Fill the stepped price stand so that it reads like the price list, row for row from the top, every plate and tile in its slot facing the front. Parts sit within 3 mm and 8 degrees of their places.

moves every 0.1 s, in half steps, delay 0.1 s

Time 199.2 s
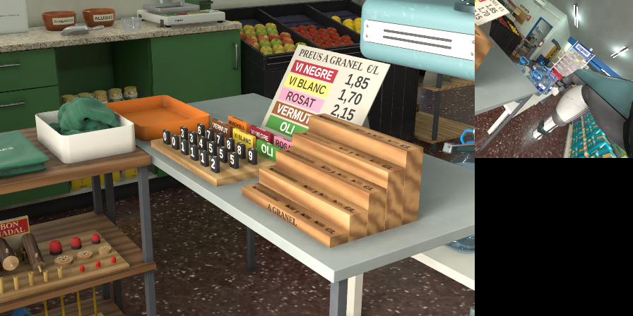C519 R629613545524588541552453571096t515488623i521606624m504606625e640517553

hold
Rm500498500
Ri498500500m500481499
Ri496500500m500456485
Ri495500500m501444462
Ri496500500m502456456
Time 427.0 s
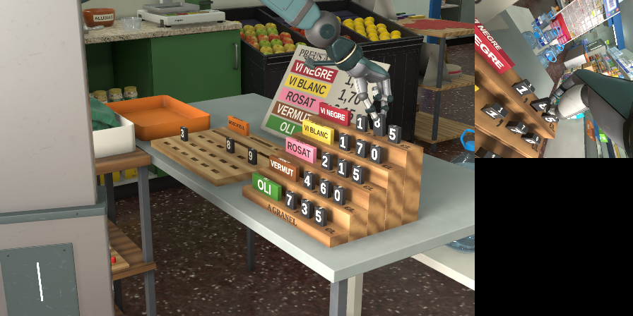C519 R580602609521595476586494551002t516535624i516558625m507545563e471507592

R501508498
R502506496
R502506496
R501510498
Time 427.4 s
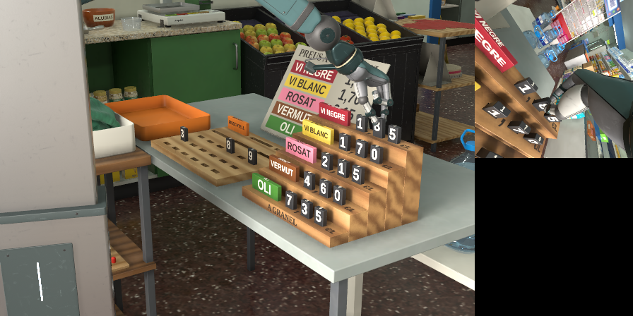C519 R580604609521595476586494551002t515535624i516558625m507545563e471508592

R501512498
hold
hold
R500502500
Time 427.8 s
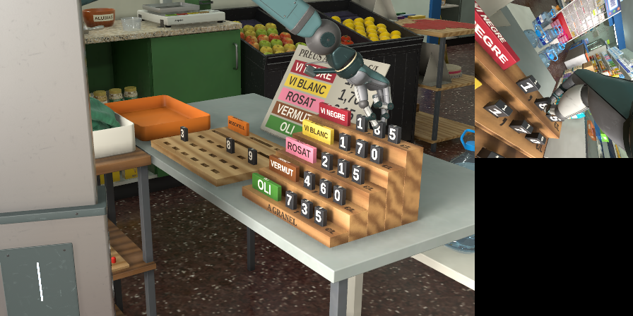C519 R580605608521595476586494551002t515535624i516558625m507545563e472510592

hold
hold
Rt500506498i500495498
Rt500503499i500498499
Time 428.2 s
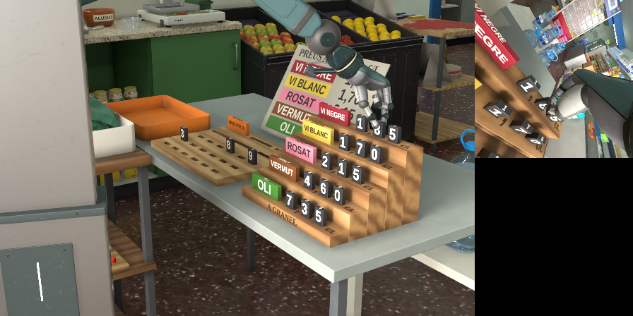C519 R580605609521595476586494551002t515535624i516558625m507545563e472510592

R498502499t500499500i500501500
R499500497t500497500i500502500
R499498497t500495500i500504500
R496488498499498497500t500487500i500512500m500499503
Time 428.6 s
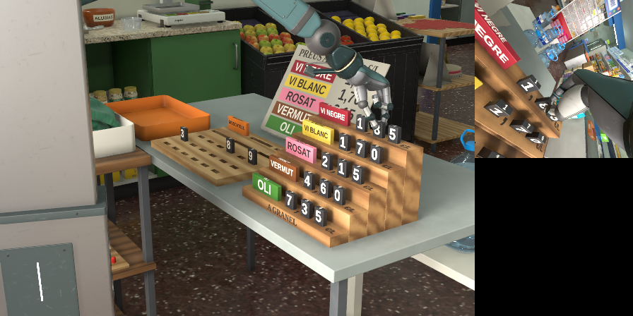C519 R580606608521595476586494551004t515534624i516560625m507545563e472509592

R493474497500498496500t500477500i499524500m500498504
R484456491500500496500t500475500i499524500m500499508
R474442483499500497500t500482500m499499507
R455440468496500498500m499500506
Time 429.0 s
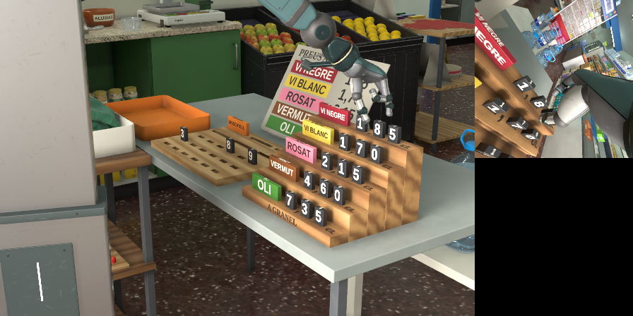C519 R578599607524594475586491551038t515511624i515583625m507543569e469505591

R434446456494500498500
R420454448493500497500m500500502
R416462446493500497500
R420470448493500497500
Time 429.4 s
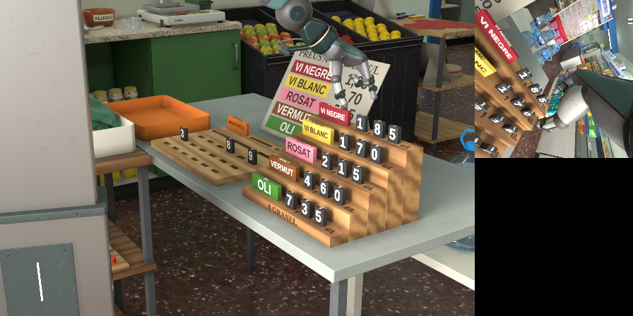C519 R564588598527592472585491552045t515505624i515587625m506543574e459489587

R427478451493500497500
R443486459494500498500
R458490470496500498500
R479494483
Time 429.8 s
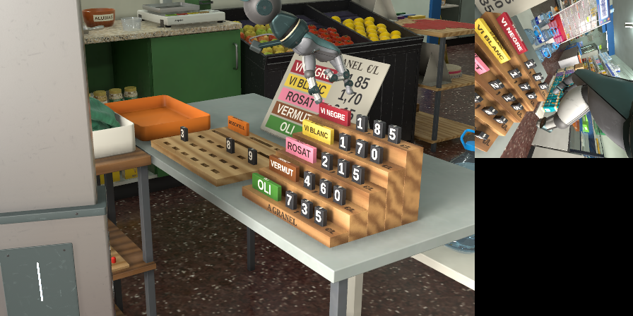C519 R550584589529590468585491552045t515505624i515587625m506543574e448479583

hold
R500500496499500502500
hold
R500500500
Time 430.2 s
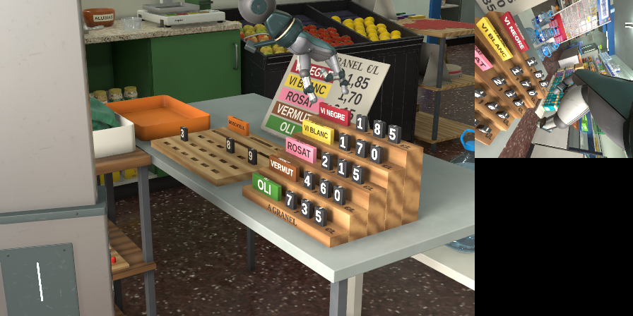C519 R548584588529590467585492552045t515505624i515587625m506543574e446477583

hold
hold
hold
hold
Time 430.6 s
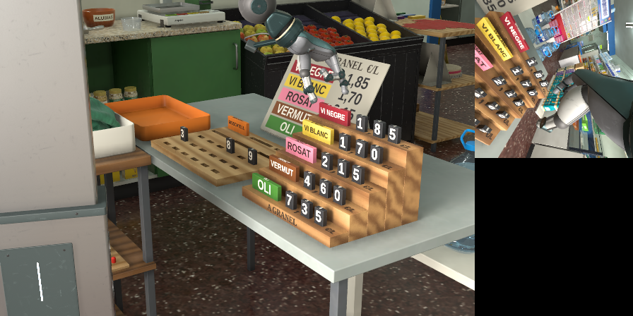C519 R548584588529590467585492552045t515505624i515587625m506543574e446477583

hold
hold
hold
hold
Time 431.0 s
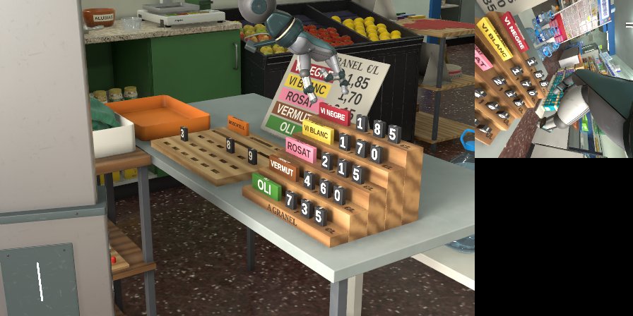C519 R548584588529590467585492552045t515505624i515587625m506543574e446477583

done
